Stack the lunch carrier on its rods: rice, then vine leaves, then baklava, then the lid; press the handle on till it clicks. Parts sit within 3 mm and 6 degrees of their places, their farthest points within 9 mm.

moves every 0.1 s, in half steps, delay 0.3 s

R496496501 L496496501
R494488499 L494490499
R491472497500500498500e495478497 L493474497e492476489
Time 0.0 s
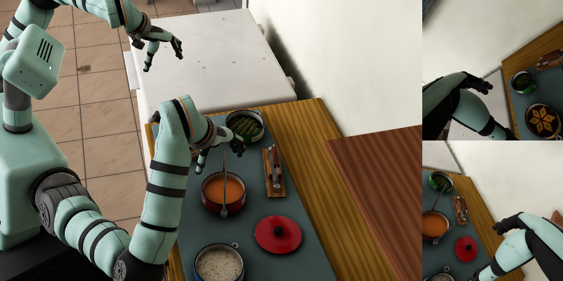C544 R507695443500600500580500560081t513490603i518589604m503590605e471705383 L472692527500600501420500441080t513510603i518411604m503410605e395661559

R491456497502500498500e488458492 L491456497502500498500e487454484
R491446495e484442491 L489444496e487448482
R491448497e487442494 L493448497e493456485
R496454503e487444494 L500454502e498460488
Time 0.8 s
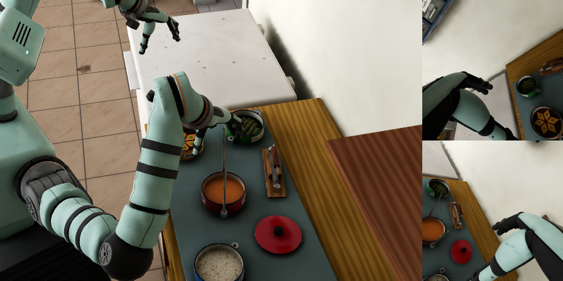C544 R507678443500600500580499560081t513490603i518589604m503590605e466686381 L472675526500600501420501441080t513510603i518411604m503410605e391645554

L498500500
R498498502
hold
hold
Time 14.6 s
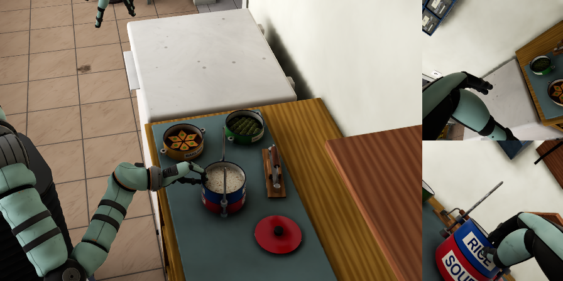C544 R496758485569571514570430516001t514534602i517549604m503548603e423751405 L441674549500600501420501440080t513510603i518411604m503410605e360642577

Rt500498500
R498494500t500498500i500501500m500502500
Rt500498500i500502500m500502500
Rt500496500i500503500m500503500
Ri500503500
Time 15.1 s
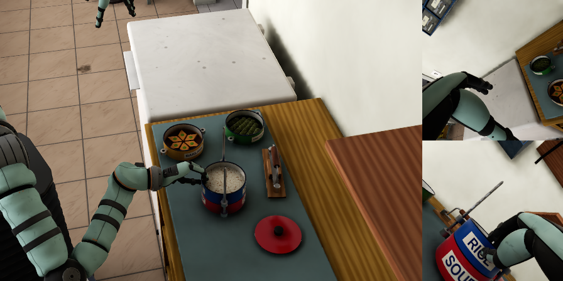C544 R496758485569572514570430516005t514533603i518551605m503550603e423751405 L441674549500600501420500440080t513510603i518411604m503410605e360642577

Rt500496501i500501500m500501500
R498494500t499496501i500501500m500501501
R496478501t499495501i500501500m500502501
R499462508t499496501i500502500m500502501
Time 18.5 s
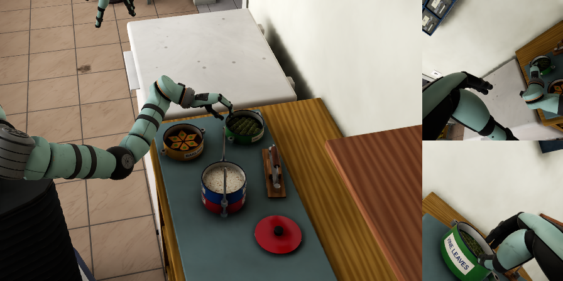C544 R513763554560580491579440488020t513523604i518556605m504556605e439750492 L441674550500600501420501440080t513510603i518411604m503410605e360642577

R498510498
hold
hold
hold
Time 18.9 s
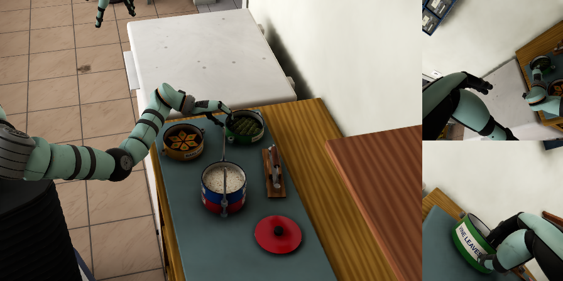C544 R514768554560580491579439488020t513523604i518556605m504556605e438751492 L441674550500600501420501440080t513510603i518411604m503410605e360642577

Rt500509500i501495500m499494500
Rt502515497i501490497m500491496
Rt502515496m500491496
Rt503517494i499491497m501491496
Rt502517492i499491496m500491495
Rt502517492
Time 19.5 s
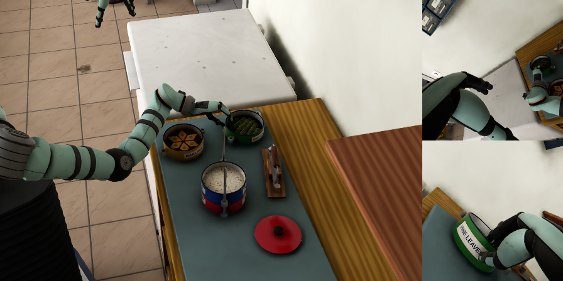C544 R514768554560580491579440488003t514533603i519548603m504549603e438751492 L441674550500600501420500440080t513510603i518411604m503410605e360642577

R496494499500500500500t502517491i499492496
hold
Rt502516492
hold
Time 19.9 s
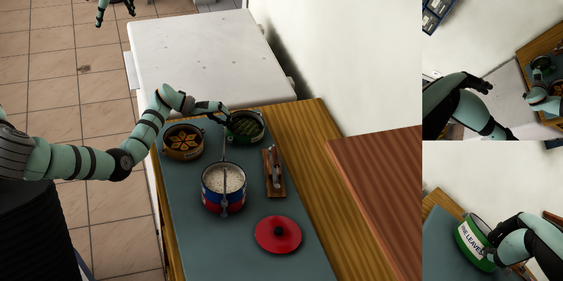C544 R514768554559580491579440488000t514535602i519547603m503548603e438751492 L441674550500600501420500440080t513510603i518411604m503410605e360642577

hold
hold
hold
R496494501
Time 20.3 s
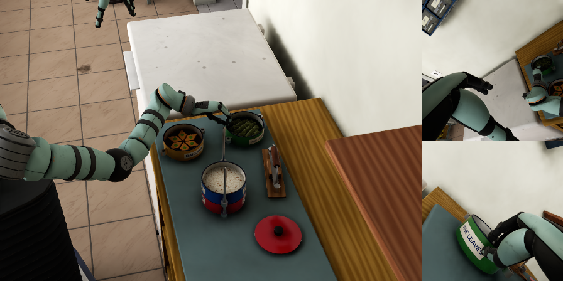C544 R513768554559580491579440488000t514535602i518548603m503548602e438751492 L441674550500600501420501440080t513510603i518411604m503410605e359642577

hold
hold
R498494498
hold
R496492499
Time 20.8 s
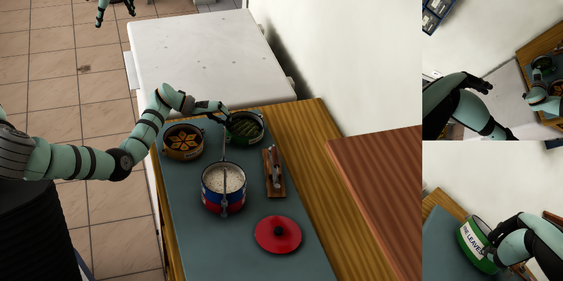C544 R513768555559580491579440488000t514535602i518548603m503548602e438751492 L441674550500600501420500440080t513510603i518411604m503410605e359642577

R496484499
R496472499
R498458498
R498448498e513482504
R496452501
R496464501
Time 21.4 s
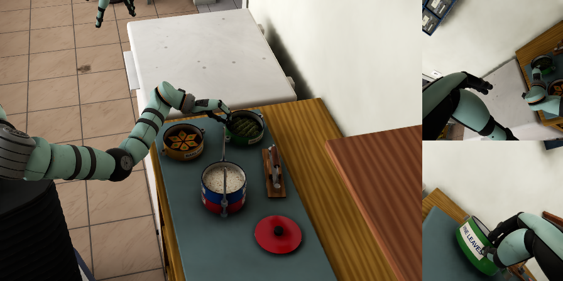C544 R513763554559580491579440488000t514535602i518548603m503548603e439750492 L441674550500600501420500440080t513510603i518411604m503410605e359642577

R496480499
R496490499
hold
hold
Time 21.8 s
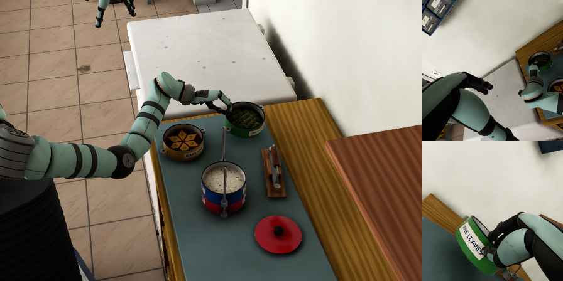C544 R513757555559580491579440488000t514535602i518548603m503548603e440748492 L441674550500600501420500440080t513510603i518411604m503410605e359642577

R496482489500496498500
R498466476499492496500
R501446457499486496500
R500430443500482498500
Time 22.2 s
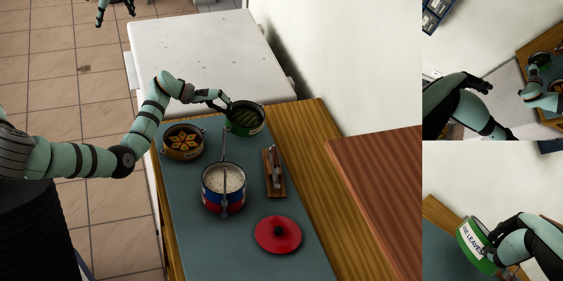C544 R513756554559580491579440488000t514535602i518548603m503548603e441749491 L441674550500600501420500440080t513510603i518411604m503410605e359642577

R501418435499478496500e532500427
R500414431499478496500e533492423
R500414431499478496500e532486425
R500416429499476496500e528482426
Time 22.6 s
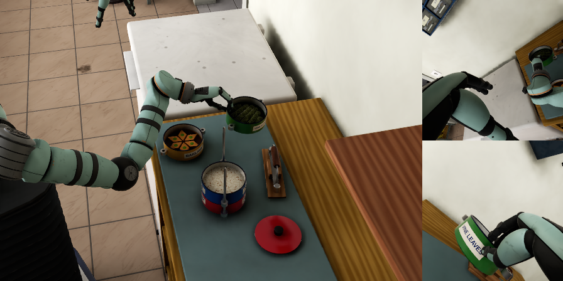C544 R514744545561580498580439497000t514535602i518548603m502548603e446751478 L441674550500600501420500440080t513510603i518411604m503410605e359642577

R497420425499476496500e523480421
R492426420499476496500e517476414
R487434413499474496500
R482442408499474496500
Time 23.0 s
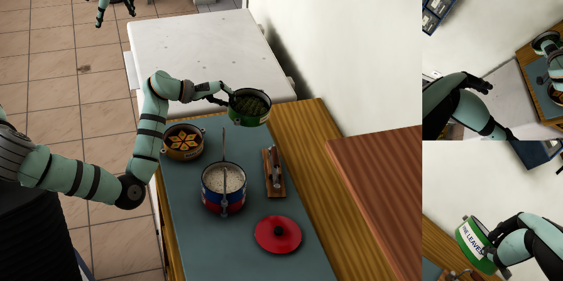C544 R514725527561578511577438514000t514535602i518548603m502548603e451748461 L441674550500600501420500440080t513510603i518411604m503410605e360642577

R475454405499474496500
R469466402499472496500
R462480401501474496500
R459488402501476496500
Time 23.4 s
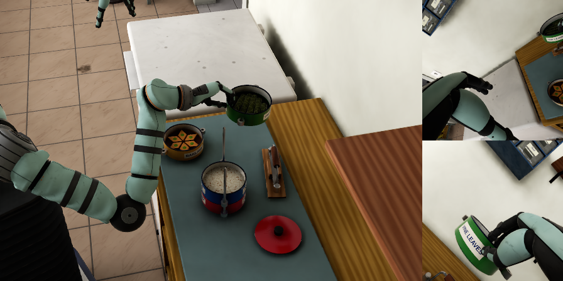C544 R511715511560577521572436527000t515535602i518548603m502548603e451743438 L441674549500600501420500440080t513510603i518411604m503410605e359642577

R457498406499476496500
R461508415500478498500e426520426
R471514440500486498500
R482514465500492498500
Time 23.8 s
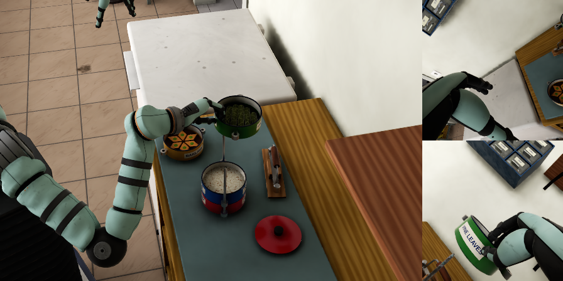C544 R503712490557576532564435541000t515535602i518548603m502548603e438743413 L441674549500600501420500440080t513510603i518411604m503410605e359642577

R491508483
hold
Ri499493497
hold
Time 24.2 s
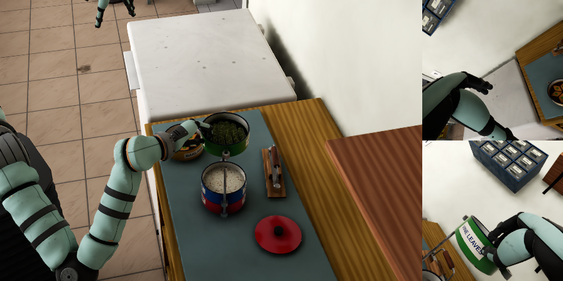C544 R498716478554575538558435548000t514535602i518548603m502548603e429746406 L441674549500600501420500440080t513510603i518411604m503410605e360642577

R496496499
R496508501504504497500
R496520501504508497500
R496528501
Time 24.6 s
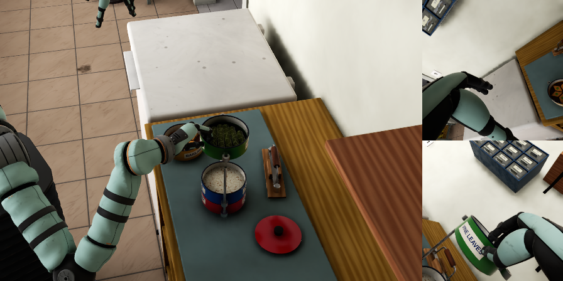C544 R498716478554576537559435548000t515536602i518549603m502548603e429747406 L441674549500600501420500440080t513510603i518411604m503410605e360642577

R496532501502502498500
R496534501502500498500
R496538501
R496550501
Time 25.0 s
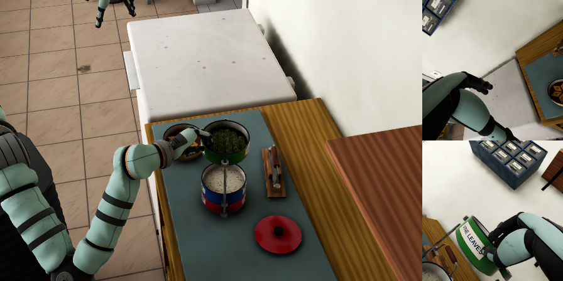C544 R498722478556575536560434545000t515536602i518549603m502548603e424753408 L441674549500600501420500440080t513510603i518411604m503410605e360642577

R496564501
R496570499e454542518
R496564499
R496546501
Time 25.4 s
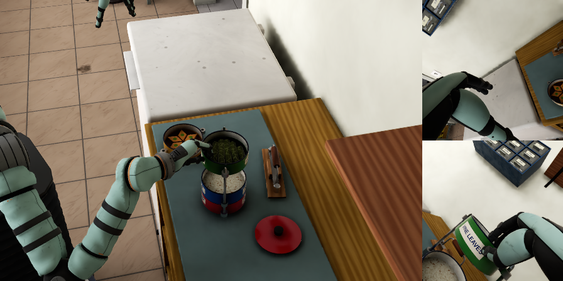C544 R498735478556574537560433544000t515536602i518549603m502549603e417760410 L441674549500600501420500440080t513510603i518411604m503410605e360642577

R496526501
R496510501
hold
R496496501
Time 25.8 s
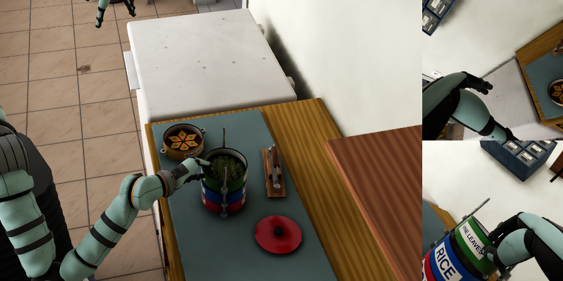C544 R498747478556574537560433545000t514536602i518549603m502549603e410766412 L441674549500600501420500440080t513510603i518411604m503410605e360642577

hold
hold
Re508466462
R498496498e516432430
Re520418428
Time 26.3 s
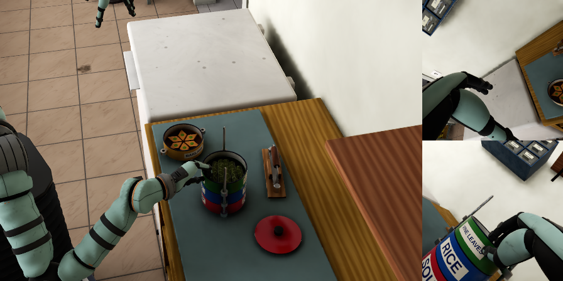C544 R498748478556574537560433545000t514536602i518549603m502549603e409766413 L441674549500600501420500440080t513510603i518411604m503410605e360642577

Re522416439
Re522418452
Re522422464
Re523422472
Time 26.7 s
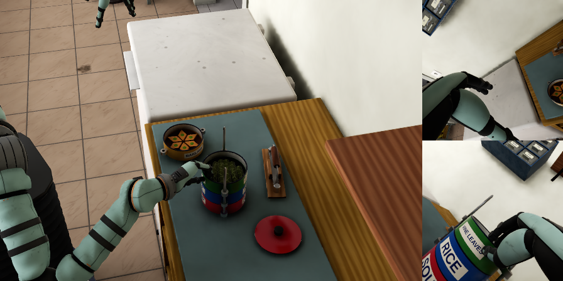C544 R498748478556574537560433544000t514536602i518549603m502549603e413749398 L441674549500600501420501440080t513510603i518411604m503410605e360642577

Re517444483
hold
hold
hold
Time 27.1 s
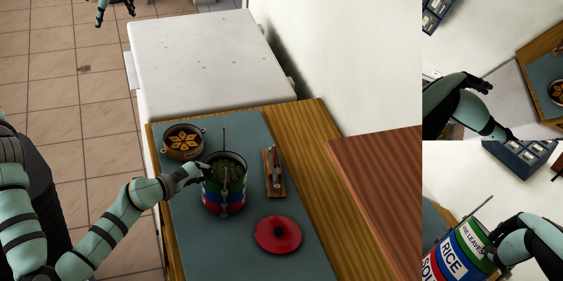C544 R498748478556574537560433545000t514536602i518549603m502549603e418733391 L441674549500600501420500440080t513510603i518411604m503410605e360642577

Rt501508497i500496499m501495498
R498494500t500501500i500499500m500499500
Rt500499500i500501500m500501500
Rt500498500i500502500m500502500
R496494501500500500500t500498500i500502500m500502500
Rt500498500i500502500m500503500
Rt500498500i500502500
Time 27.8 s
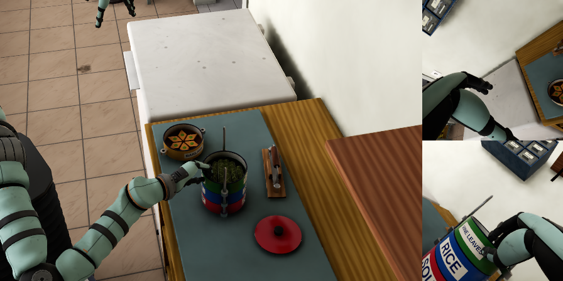C544 R498747478556574537560433544005t514534602i518551604m502551604e418733391 L441674549500600501420500440080t513510603i518411604m503410605e360642577

Rt500496500m500501500
Rt499493502i500502501m500502501
R498494500t499493502m501502501
R498478500t499494502m501502501
R495464505500502500500i500501501m501502501
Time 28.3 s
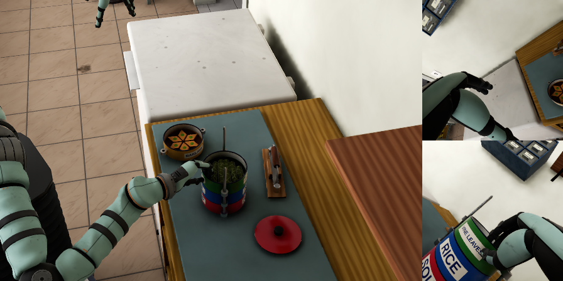C544 R498747478556574537560433545011t514530603i518554604m502553604e418733391 L441674549500600501420501440080t513510603i518411604m503410605e360642577

R485470529500514500500t500497501
R473480553500526502500t500498500
R467496567500532502500
R464508573500536502500
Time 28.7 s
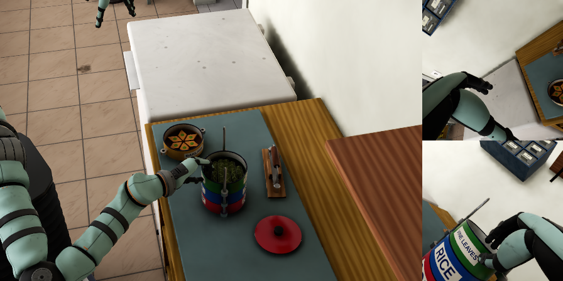C544 R498743479556575536561433543019t513524604i518555605m503556605e420733392 L441674549500600501420501440080t513510603i518411604m503410605e360642577

R462512576500538502500e542602627
R462512576500536502500
R462510576500536502500
R462512574501536504500
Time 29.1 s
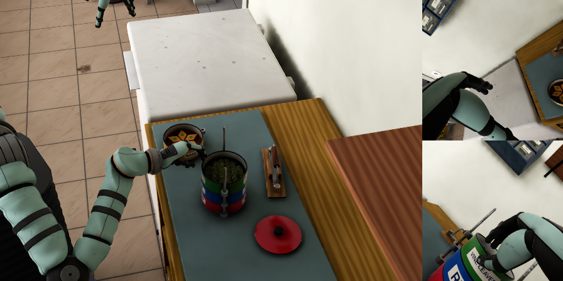C544 R491744494562575521571434526021t513523604i518556606m504556605e430754414 L441674550500600501420500440080t513510603i518411604m503410605e360642577

R462512574499538504500e480552656
R464512575498538502500
R464514575500536502500
R464514573501536504500
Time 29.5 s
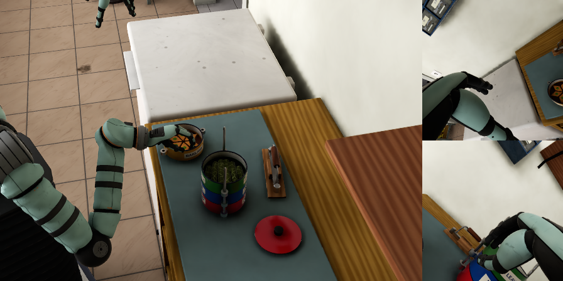C544 R484747510564577505577436504021t513522604i518556606m504556605e429770449 L441674550500600501420500440080t513510603i518411604m503410605e360642577

R464512573501536504500
R464514573500536502500e457482613
R466516573502534502500e465472602
R469516566502532502500e469466589
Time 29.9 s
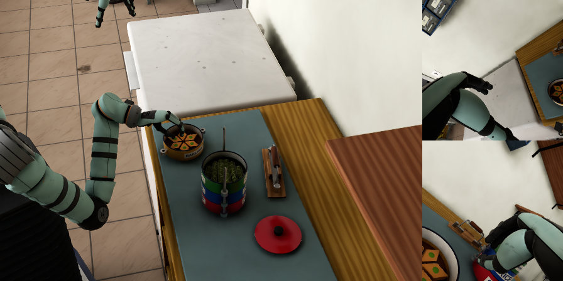C544 R476750526561578486576438482021t513522604i518556606m504556605e419772478 L441674550500600501420500440080t513510603i518411604m503410605e360642577

R478520547500522502500e480474558
R486524525500512502500e491486528
R493516509
hold
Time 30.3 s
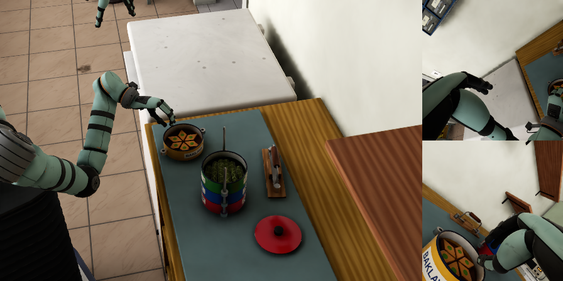C544 R469755541555579472570439463021t513522604i518556606m504556605e412766497 L441674550500600501420500440080t513510603i518411604m503410605e360642577

hold
R500498498500500500500
hold
R498498498
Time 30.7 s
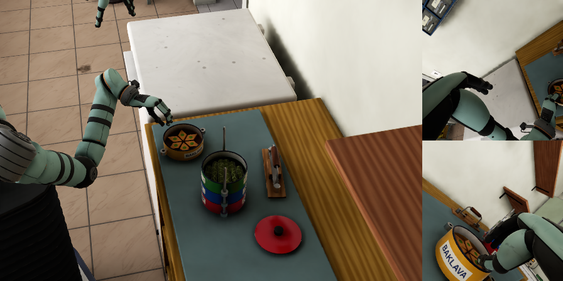C544 R468758543553579470569439460021t513522604i518556606m504556605e411766498 L441674550500600501420501440080t513510603i518411604m503410605e360642577

R500508498
R499520496500500502500e507502493
R499528496e510504488
R502534498e508504488
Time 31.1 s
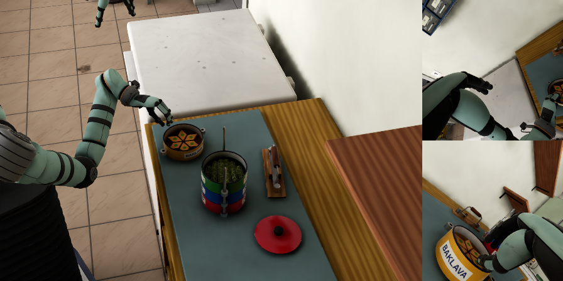C544 R468758543553579470569439460021t513522604i518556606m504556605e411766498 L441674550500600501420500440080t513510603i518411604m503410605e360642577

R500532498e507504491
R498522498e505502493
R498510498e504500497
hold
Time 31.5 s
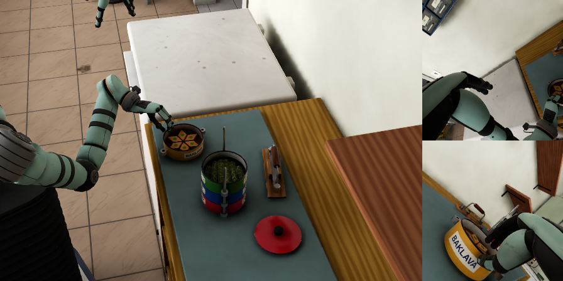C544 R469765543552580470569440460021t513522604i518556606m504556605e412767495 L441674550500600501420501440080t513510603i518411604m503410605e360642577

hold
hold
hold
R500498498
hold
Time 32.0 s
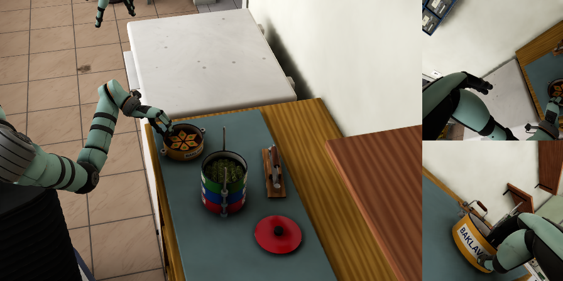C544 R469768542552580470569440460021t513522604i518556606m504556605e413767495 L441674550500600501420500440080t513510603i518411604m503410605e360642577

R500498500
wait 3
Rt500507500i500495500m500494499
Rt502514497i500490497m500491496
Rt502514497i500490497m500491496
Rt502516495i500491497m500491496
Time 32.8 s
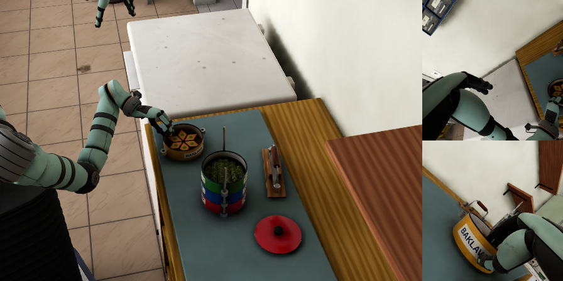C544 R469768543552580470569440460020t513523604i518556606m504556605e413767495 L441674550500600501420500440080t513510603i518411604m503410605e360642577

Rt502516493i499491496m500491495
Rt502517493i499491496
Rt501516493i499491496
hold
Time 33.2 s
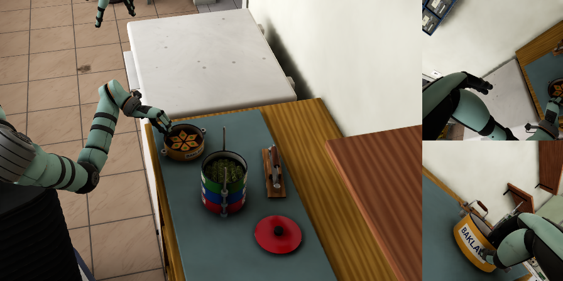C544 R469768543552580470570440460002t514533603i518547604m503549603e413767495 L441674550500600501420500440080t513510603i518411604m503410605e360642577

Rt501515494
R498496498
hold
hold
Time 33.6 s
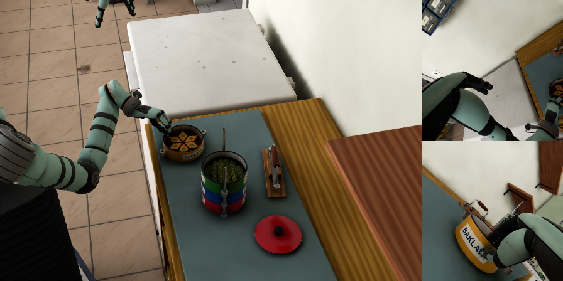C544 R469768543552580470570440460001t514534603i518547603m503548602e413767495 L441674550500600501420501440080t513510603i518411604m503410605e360642577

R498486498
R498474498
R498458498e516488507
R498448498e522484510
R498454498e516486509
R498466500e512490508
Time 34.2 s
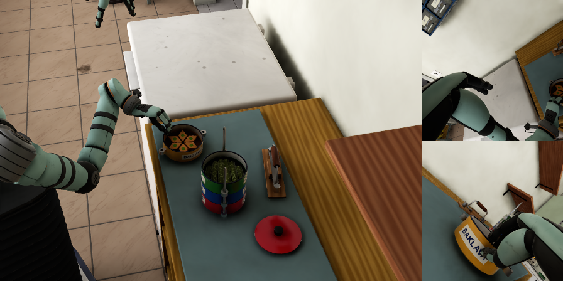C544 R469764542552580471570440460002t514533603i518547604m503548602e414766495 L441674550500600501420500440080t513510603i518411604m503410605e360642577

R498480500
hold
hold
hold
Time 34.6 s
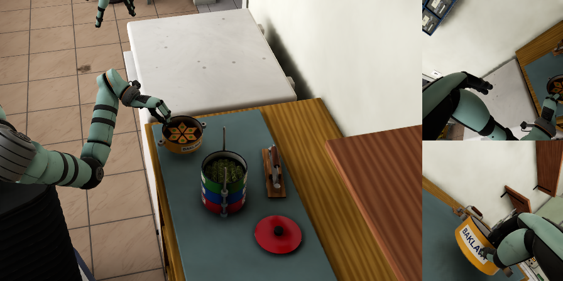C544 R469757543552580471570440460001t514534603i518547604m503548602e416764497 L441674550500600501420500440080t513510603i518411604m503410605e360642577

R498482490500496498500
R503466481500490498500
R511444470499484496500e528502473
R515426459499478496500e537500465
